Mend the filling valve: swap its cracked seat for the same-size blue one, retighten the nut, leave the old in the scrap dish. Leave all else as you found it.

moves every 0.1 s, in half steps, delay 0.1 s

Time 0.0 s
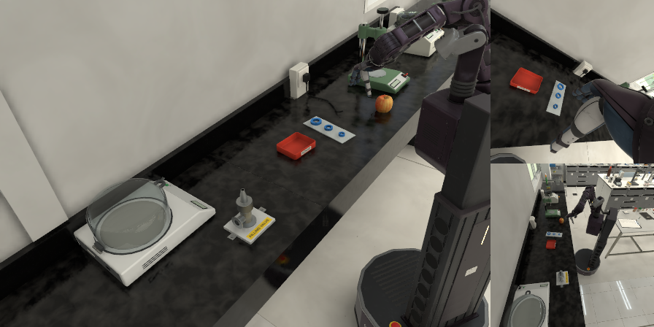C537 R579663561500600500465500594081t513490603i518589604m503590605r489590602l476588586e652604557

hold
R500498500
R500490500e500490500
R500480500e500480500
R498470499e500468500
R498462499e500460500
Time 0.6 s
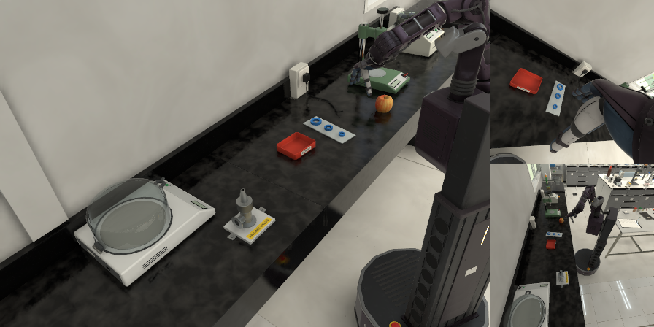C537 R579661561500600500465500594081t513490603i518589604m503590605r489590602l476588586e652600557

R498454499e500454500
R500446500e502452501
R500442500e502452501
R500444500e502452501
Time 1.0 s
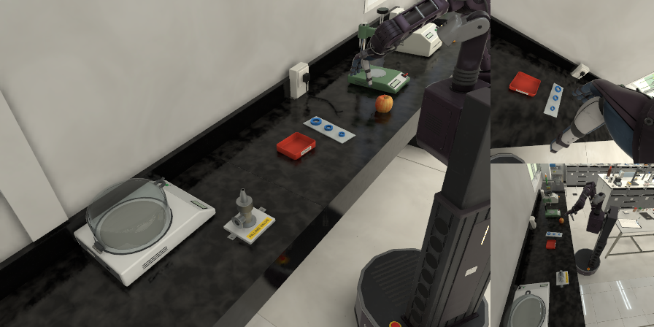C537 R579651561500600500465500594081t513490603i518589604m503590605r489590602l476588586e652591557

R500450500e500452500
R500454500e500452500
R498454499e500452500
R498452499e500452500
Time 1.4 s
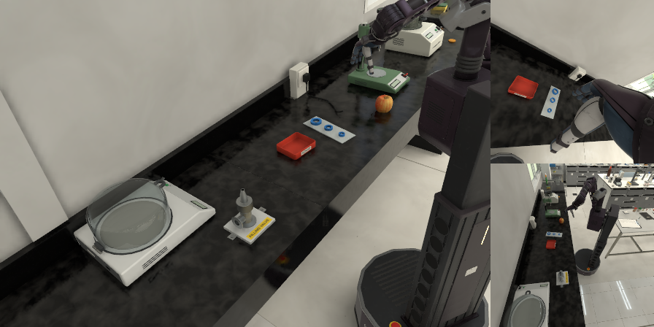C537 R579641561500600500465500594081t513490603i518589604m503590605r489590602l476588586e652582557

R498452499e500452500
R500454500e500452500
R500454500e500452500
R500452500e500452500
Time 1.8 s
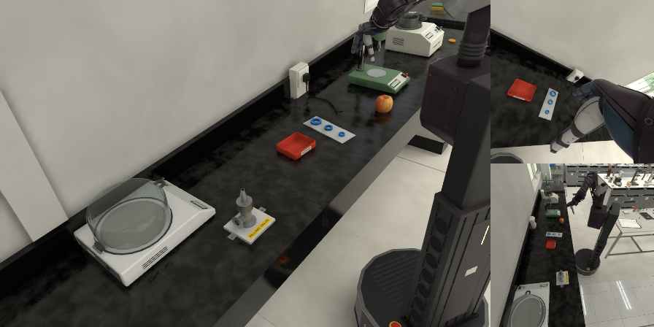C537 R579632561500600500465500594081t513490603i518589604m503590605r489590602l476588586e652573557

R500450500e500452500
R500454500e500454500
R498456499e500454500
R498454499e500454500
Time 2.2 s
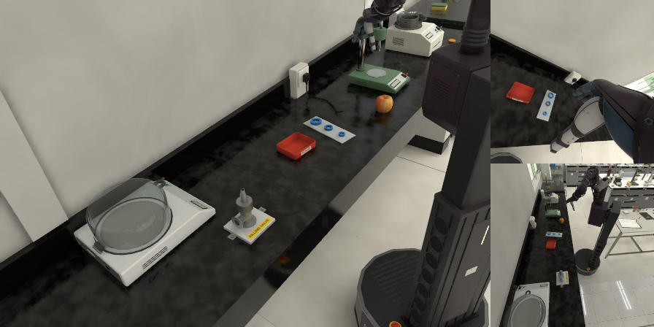C537 R579622561500600500465500594081t513490603i518589604m503590605r489590602l476588586e652563557

R498454499e500454500
R500456500e500454500
R500456500e500454500
R500454500e500454500
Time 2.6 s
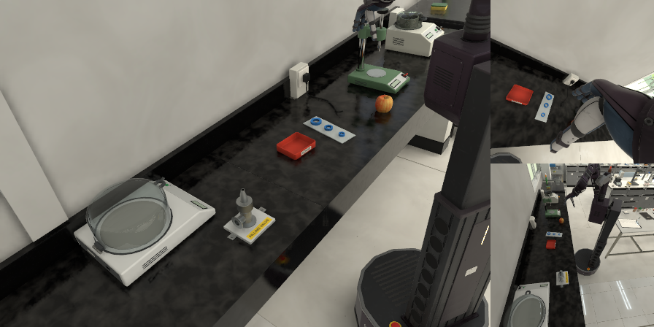C537 R579614561500600500465500594081t513490603i518589604m503590605r489590602l476588586e652554557

R500454500e500454500
R500454500e500454500
R498456499e500454500
R498462499e498454499
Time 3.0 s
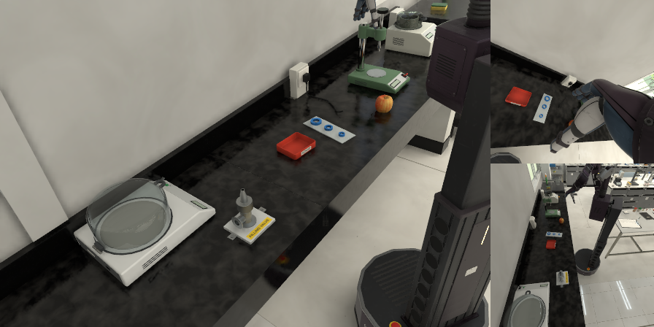C537 R579605561500600500465500594081t513490603i518589604m503590605r489590602l476588586e652545557

R498472499e497460501
R500482500e497474501
hold
hold
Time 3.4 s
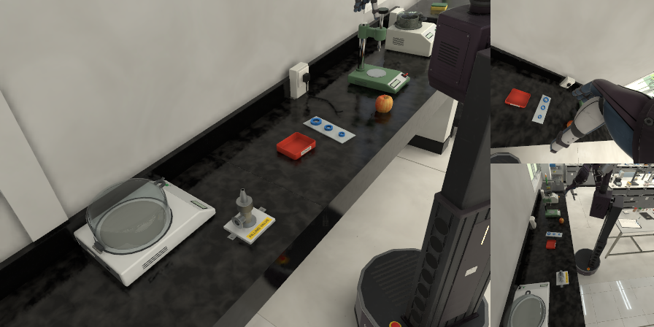C537 R579600561500600500465500594081t513490603i518589604m503590605r489590602l476588586e651540557

hold
hold
hold
B499503504
B497511515
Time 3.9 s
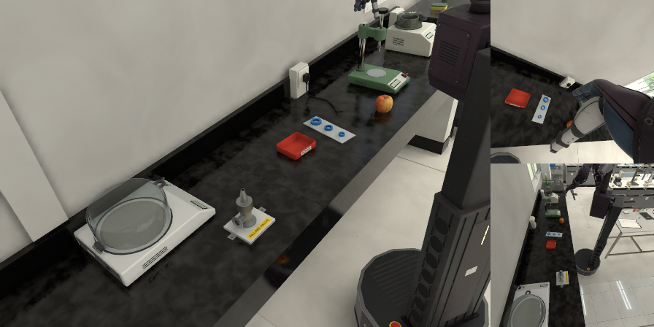C537 R579599561500600500465500593081t513490603i518589604m503590605r489590602l476588586e651540556

B494523529
B490534543
B487542555
B484549565
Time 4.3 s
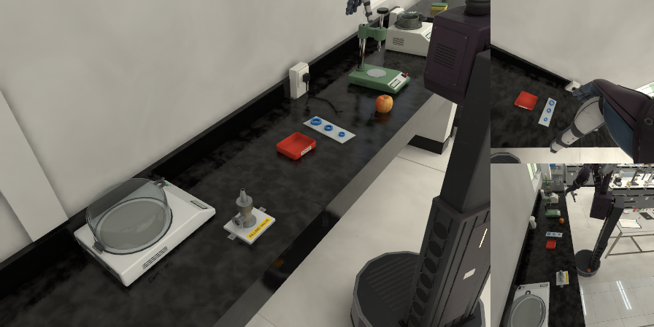C537 R565599548500600500455500590081t513490603i518589604m503590605r489590602l476588586e633540548

B483553570
B482555573
B483554572
B483552569
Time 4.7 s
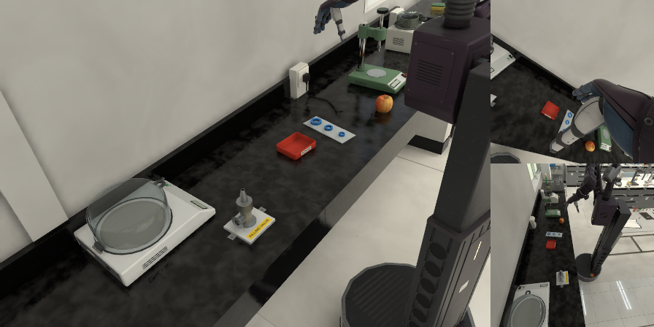C537 R539600514500600500438500578081t513490603i518589604m503590605r489590602l476588586e607540529

B485547562
B488539551
B491529539
B494519525
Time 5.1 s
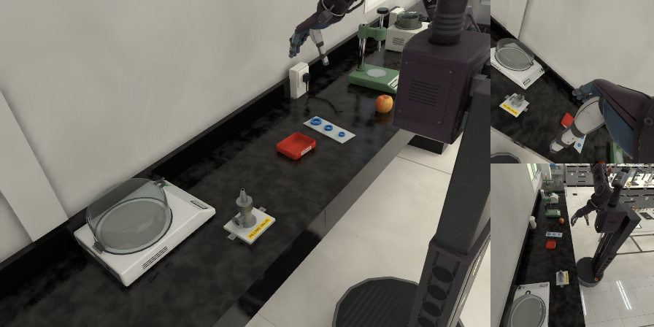C537 R523600481500600500425500566081t513490603i518589604m503590605r489590602l476588586e589540511

B498509511
B502507509
B505515520
B507528536
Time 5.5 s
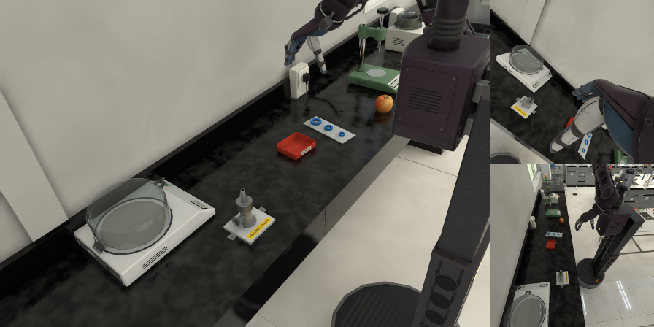C537 R521599475500600500422500563081t513490603i518589604m503590605r489590602l476588586e584540507

B509539549
B510548560
B511555568
B512557572
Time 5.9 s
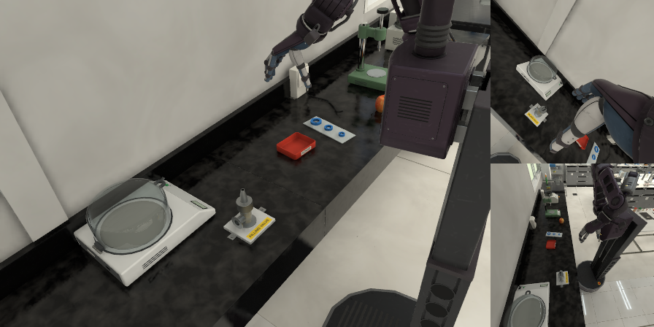C537 R504600449500600500413500550081t513490603i518589604m503590605r489590602l476588586e560540488

B512557573
B511555570
B511552565
B510543555
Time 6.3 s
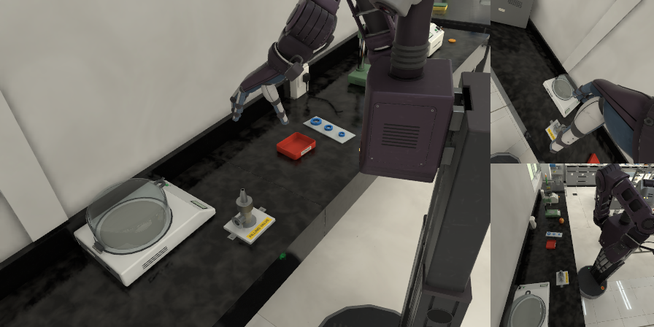C537 R490600412500600500405500530081t513490603i518589604m503590605r489590602l476588586e537540463

B508535544
B505523530
B503512515
hold
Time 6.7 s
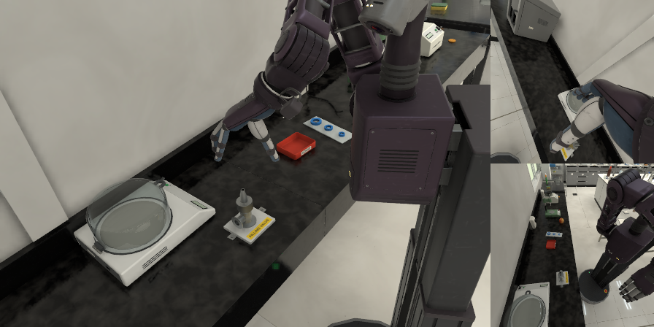C537 R486600388500600500402500519081t513490603i518589604m503590605r489590602l476588586e528540449

hold
hold
hold
hold
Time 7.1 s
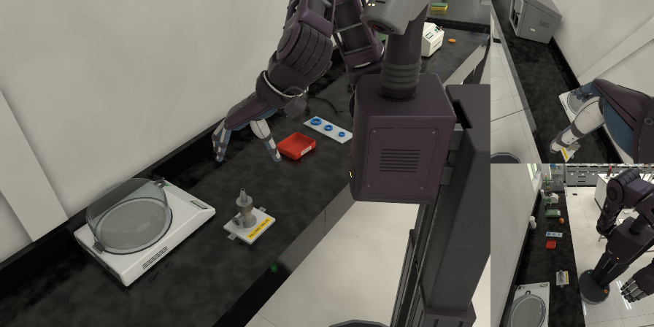C537 R487599390500600500402500519081t513490603i518589604m503590605r489590602l476588586e528540449

hold
R500502500497502498500
R498504499490506496500
R495506497481510493500
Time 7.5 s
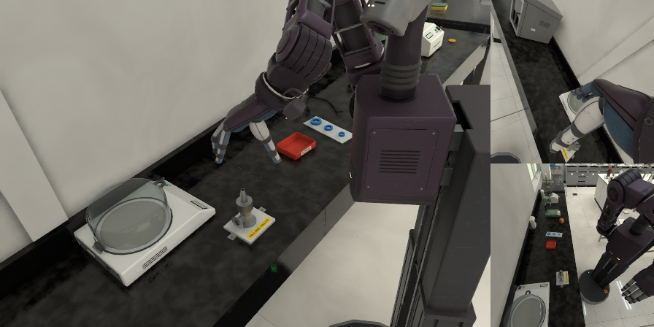C537 R487600389501600499402501520081t513490603i518589604m503590605r489590602l476588586e528540450

R493510496470516488500
R490512494459524483500
R488514492450530478500
R485514493442538472500
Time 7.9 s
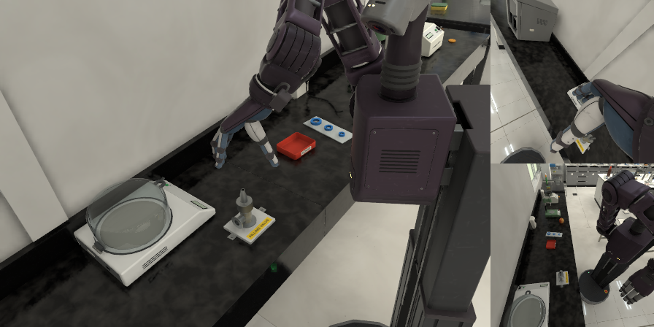C537 R485601387508597476406515530081t513490603i518589604m503590605r489590602l476588586e523542456

R484514495435546464500
R479514496431556456500e452534569
R475514498426564448500e447544575
R469512504423572439500e448552581
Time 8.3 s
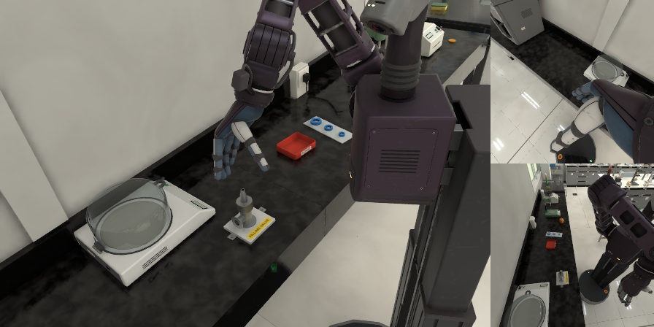C537 R482604385514573433427553543081t513490603i518589604m503590605r489590602l476588586e514548469

R464512512419578430500e452562586
R458514521419586418500e457572589
R454520532419590408500e464580591
R448528545419594396500e470588592
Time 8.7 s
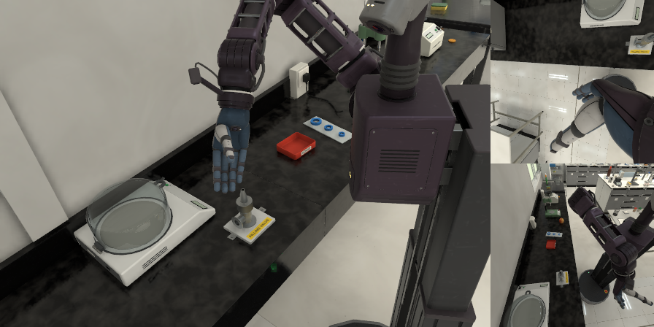C537 R474605387492524403487596525081t513490603i518589604m503590605r489590602l476588586e506561486

R445538557422594388500e477596592
R442552569421594378500e488604590
R445564579418594372500e501608588
R451578588417592369500e513610584
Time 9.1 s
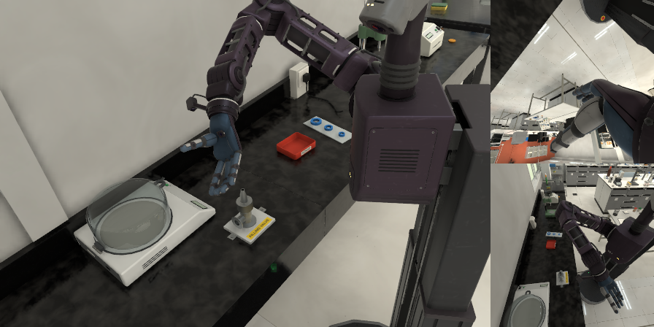C537 R461612400438501421554573458081t513490603i518589604m503590605r489590602l476588586e503581503

R462590597417592369500e527606581
R472602603416590371500e538604574
R486610607412588373500e550602567
R500616609411588379500e558590561
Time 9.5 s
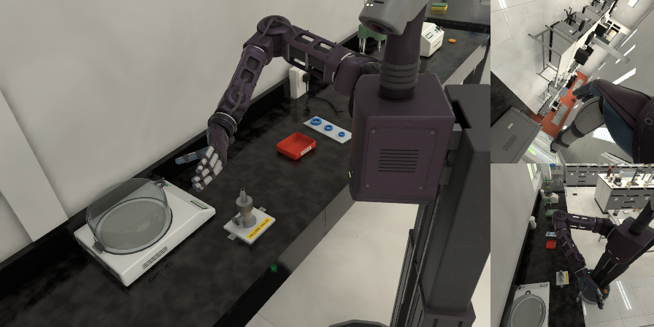C537 R453632421415537461535483408081t513490603i518589604m503590605r489590602l476588586e510601518

R513620610413588388500e565580554
R527618610415588396500e571572545
R541616607419588408500e576564541
R551610606422588417500e579552536
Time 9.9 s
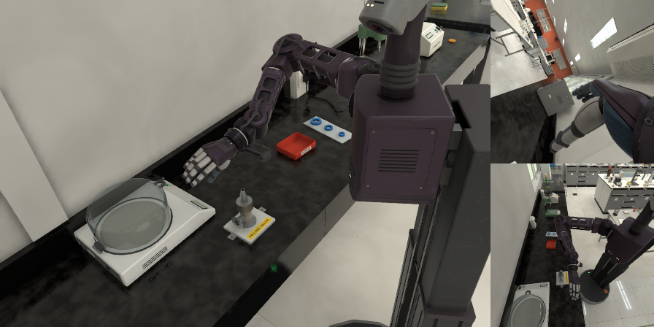C537 R456656444440575471450437440081t513490603i518589604m503590605r489590602l476588586e524616527

R560604600430588427500e574542528
R567596595438586437500e572532525
R572584588448580448500e569526518
R573572582456576458500e564518515
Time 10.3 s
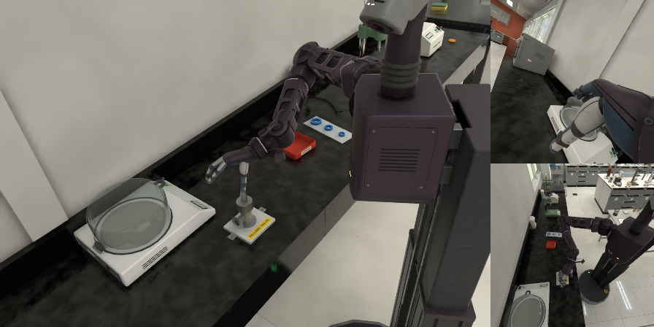C537 R469677463459583463409460510081t513490603i518589604m503590605r489590602l476588586e538623532

R574562573462570464500e556508512
R569552563469562471500
R559540552477552476500
R550528541485542483500
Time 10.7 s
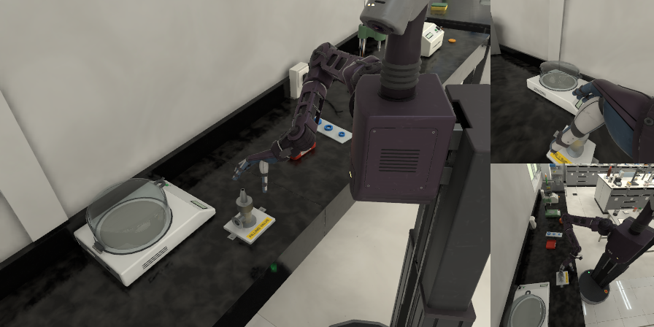C537 R484688478461583460419489558081t513490603i518589604m503590605r489590602l476588586e549625534

R538520529489532488500
R524514518494520491500
R512506508498510496500
hold
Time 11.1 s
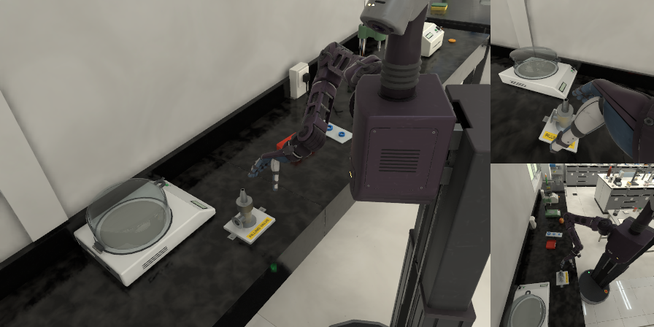C537 R491692483459583462432500573081t513490603i518589604m503590605r489590602l476588586e552625535

hold
R499500497
hold
R498500499501500498500t500505501i500495501m500495500r500495500l500497502
R494500498505498496500
R488500500510496495500i500494501m500495500r500495500l500497502
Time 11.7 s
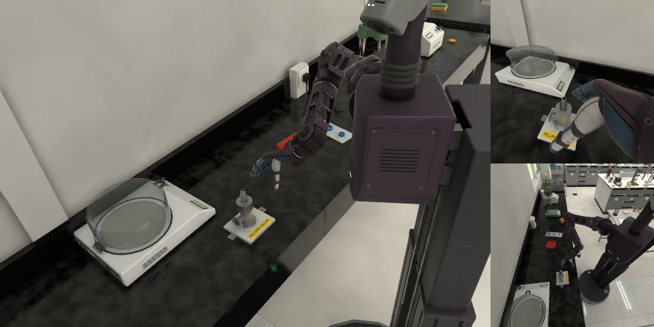C537 R491692484460583462432500573081t513492604i518586605m503587605r490587602l476586587e552625535

R483502501515492491500t500504500i500496500m500495500r500495500l500496502
R478502500521490490500t500509502i500496501m500498500
R473502502526488486500t500503500i500499500m500497500r500498500
R470504502530486483500t500510501i500496500m500497500e450496489
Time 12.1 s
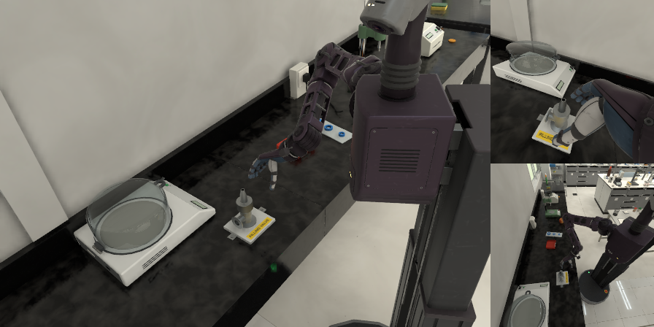C537 R488693484467589470428496569069t513499605i518580606m503582605r490581602l476582589e546625534

R467504503531486482500t500497499i500502499m500499500e444492488
R468506501532486483500t500497499i500501499e440492486
R470506502532486483500t500495499i500502500
R470508502532486483500
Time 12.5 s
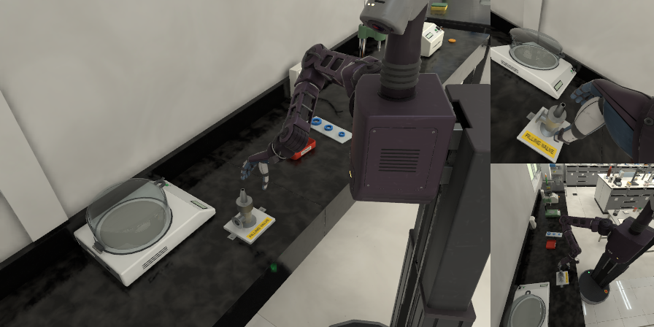C537 R482694486480597487421492561069t513499605i518581605m503581605r490581602l476582589e535624531

R473510502530486483500
R473512502524488485500
R468520506511492483500
R466526509499496483500
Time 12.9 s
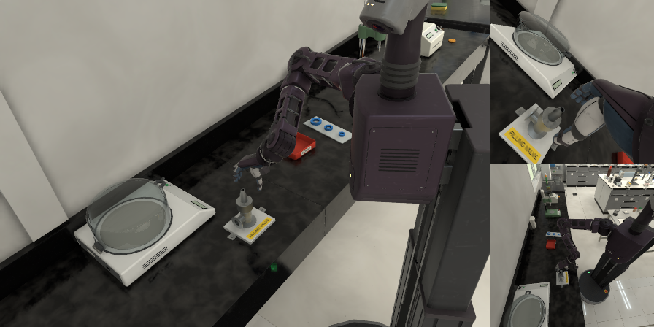C537 R477697487492600504415491552070t513498604i518581606m503581605r490581602l476582589e526624528

R471524508494500487500
R481516504495500492500
R492508502498500496500
R498504499
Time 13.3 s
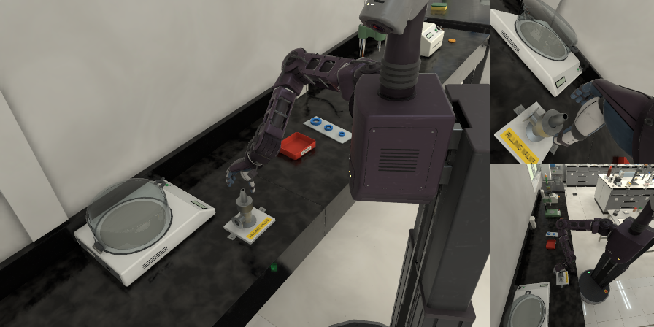C537 R472701489500600501414499551070t513498604i518581606m503581605r490581602l476582589e524623526

hold
R501500498
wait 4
R500498496
hold
hold
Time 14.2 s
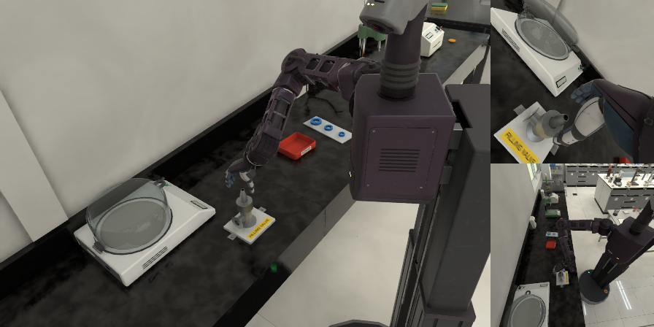C537 R472701489500600500414500551070t513498604i518581606m503581605r490581602l476582589e524624526

R502500497
hold
hold
R501508498500506500500t500504501i500499500m500499500r500496500l500497501
R502520497500514500500t500515501i500494501m500496500
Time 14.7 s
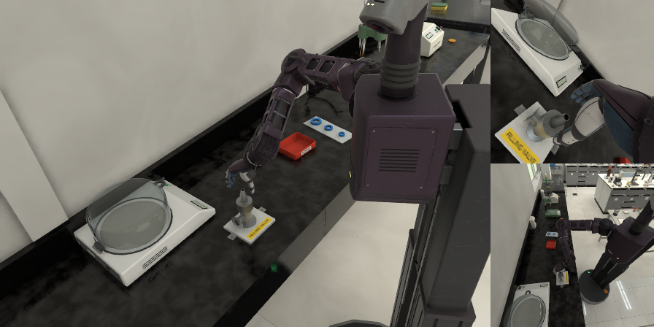C537 R472702489500600500415500552069t513499605i518580606m503581605r490581602l476581589e524624526

R502534497500524500500t500505500i500499500m500499500r500497500e477520483
R502542497500530500500t501515500i500493501m500496500
R504548498500534500500t500498500i500501500m500498500
R505550496500536500500t500493499i500500499m500499500l501498501
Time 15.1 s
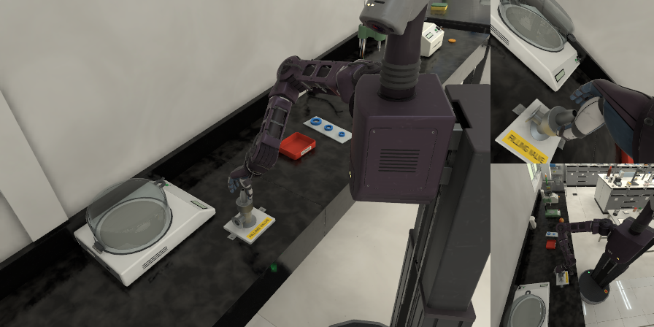C537 R472710489500600500426500567052t513512605i518575606m503577605r490578602l476579590e519630522

R505546496500534500500
R504538498500528500500l501499501
R502526497500520500500l500501500
R501516498500512500500e490508489
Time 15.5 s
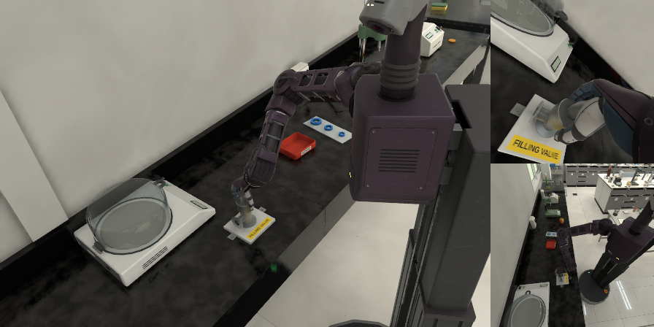C537 R473718489500600500441501580063t513502604i518577605m503577605r490578602l477578591e516636518

hold
hold
hold
Rt500507500i500494500m500494500r500494500l500496501
Rm500490500r500489500
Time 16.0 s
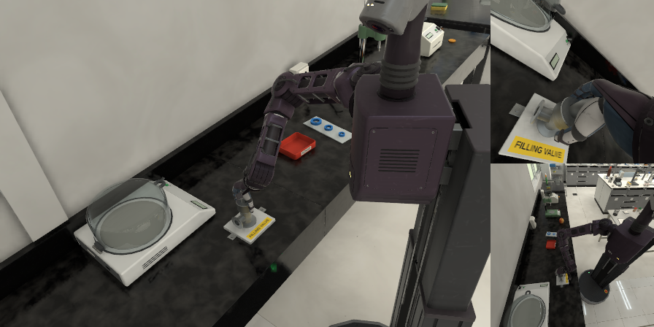C537 R473719489500600499442501582061t513503604i518576605m504576605r490576602l477577591e515636517

Rt500506500i500494500m500495500r500495500l500493501
Rt500505500i500494500m500495500r500495500l500494500
R502500497t500508500i500496500m500498500r500496500l500494500
Rt501522497i500489499m500494499
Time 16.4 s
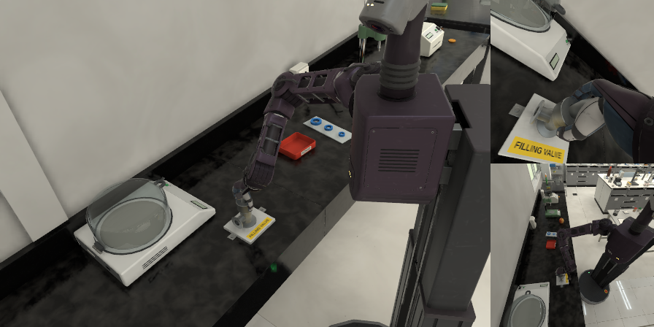C537 R473719489500600499442501582050t513508604i518571605m503570605r490568602l477569592e515636517

Rt503534492i499482498m500491498r500498500
Rt503535490i499480497m500489497
Rt503533491i499479497m500487498r500497500l500498500
Rt502529493i500480497m501488498
Rt502525494i500484498m501489498r500498500l500498500
Rt502520497i499487499m501492499r500497499
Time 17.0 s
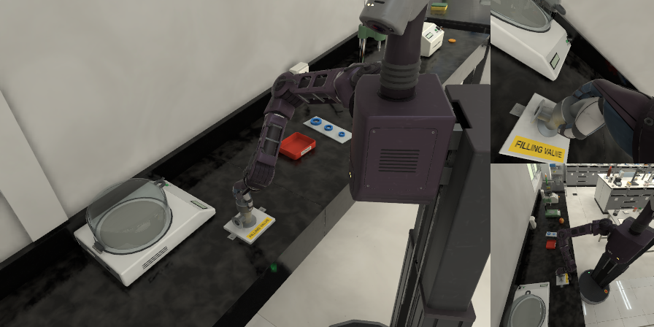C537 R473719488500600499442501582047t513511605i518571605m503571605r490564602l477565592e515636517

Rt501515498i499490499m500494499r500498500
Rt501511499i499492500r500499500
R501500498500484500500t500509499i499493500m500496500
R501500498500458500500t501511498i499491499m501494499
R502498497500426500500t501517498i499488499m501493499r500499500e527470532
R502500497500400500500t501522496i499486498m501492498r500497499e547470542
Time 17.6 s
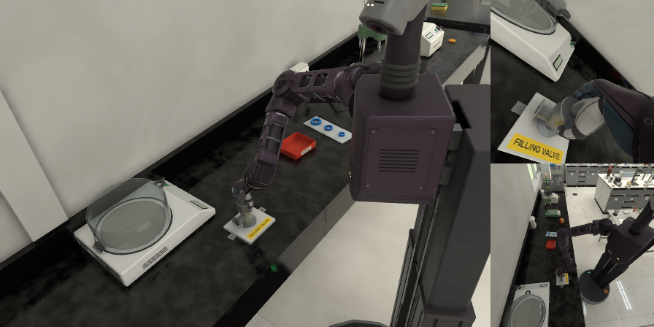C537 R473719489501600500429501570048t514510604i518570605m503570605r489564602l477565592e518634520

R502498497500384500500t500523496m501492499
R502498497499378502500i500487499r500499500e560474540
R500498496499378502500t500522496
R500498496499376502500t500521497i500488499m501493499e496454510
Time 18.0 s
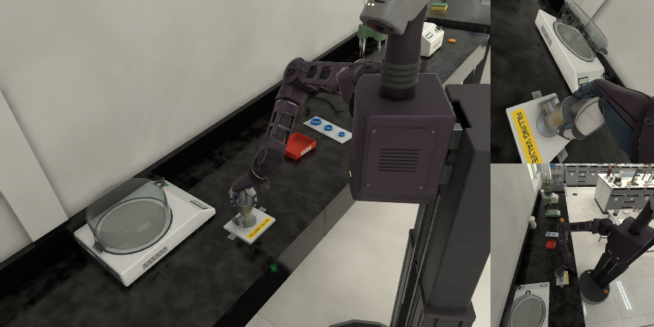C537 R473719488501600500400501501047t513510604i518570605m503570605r489563602l477565592e528628527

R500498496499376502500t500520497i499489499
R500498496500376500500t501519497
R500498496500378500500t501518497i499490499m501494499
R499498494500378500500i500491499e451512469
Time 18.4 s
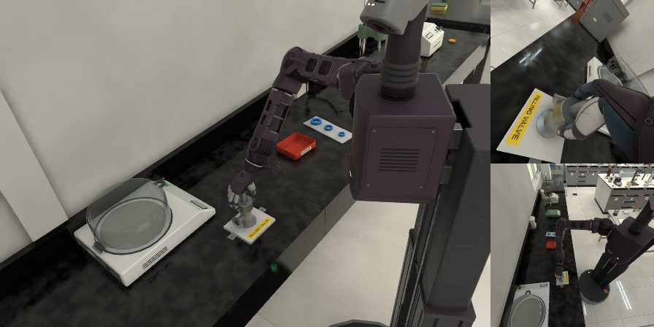C537 R473719489499600500433500426047t512509604i517569605m503569605r489563602l477565592e520620525

R499498494500378500500e467534470
R501498498501378498500i500493499m500496499e464548463
R501500498501378498500t499518498r500501500
R500500496501378498500e442542439
